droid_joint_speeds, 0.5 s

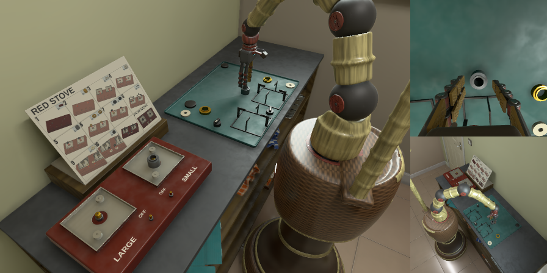R joints 50 25 31 83 0 41 -35, 424 -468 76, 0 0 -100, -26 -97 0, 59. Torso joints 257. Base. Camera 235 768 816, 24 -70 -67, -95 -31 -2

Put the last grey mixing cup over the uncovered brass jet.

[0.00, 0.09, 0.04, -0.03, 0.00, -0.10, 0.00, 0.55, 0.000, 0.000, 0.000, 0.000]
